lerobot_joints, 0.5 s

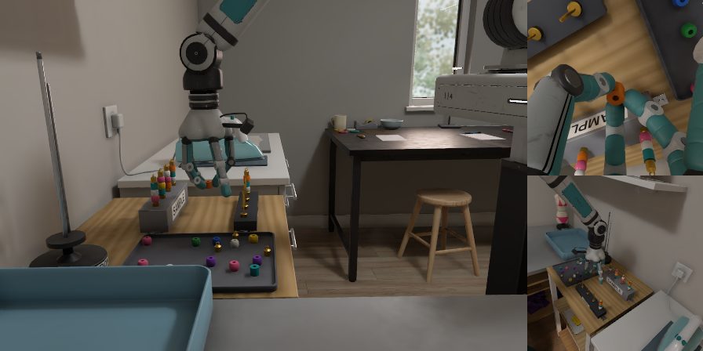R joints 14 47 91 0 42 -13, 632 -137 105, 0 0 -100, 100 -1 0, 12, tips 0 -14 146, 100 -33 140, 8 12 146, -8 11 146, -90 -29 145. Torso joints 748. Base. Camera 632 669 313, -14 -96 -24, -99 15 -2
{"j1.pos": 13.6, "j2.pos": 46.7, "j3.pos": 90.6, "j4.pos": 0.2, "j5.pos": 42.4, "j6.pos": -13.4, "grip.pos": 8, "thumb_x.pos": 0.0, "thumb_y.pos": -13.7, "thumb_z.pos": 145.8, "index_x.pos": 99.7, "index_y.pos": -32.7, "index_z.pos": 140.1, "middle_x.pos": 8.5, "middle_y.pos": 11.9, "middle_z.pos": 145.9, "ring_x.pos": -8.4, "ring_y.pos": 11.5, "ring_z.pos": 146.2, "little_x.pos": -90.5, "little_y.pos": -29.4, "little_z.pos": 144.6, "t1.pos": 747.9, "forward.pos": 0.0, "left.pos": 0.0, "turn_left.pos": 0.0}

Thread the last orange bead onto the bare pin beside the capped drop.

{"j1.pos": 23.8, "j2.pos": 41.1, "j3.pos": 99.2, "j4.pos": -0.1, "j5.pos": 39.8, "j6.pos": -17.1, "grip.pos": 0, "thumb_x.pos": 0.0, "thumb_y.pos": -7.0, "thumb_z.pos": 142.4, "index_x.pos": 100.3, "index_y.pos": -32.8, "index_z.pos": 139.9, "middle_x.pos": 4.8, "middle_y.pos": 6.3, "middle_z.pos": 142.8, "ring_x.pos": -4.3, "ring_y.pos": 5.9, "ring_z.pos": 142.7, "little_x.pos": -88.8, "little_y.pos": -28.6, "little_z.pos": 145.5, "t1.pos": 747.9, "forward.pos": -0.1, "left.pos": 0.0, "turn_left.pos": 0.0}
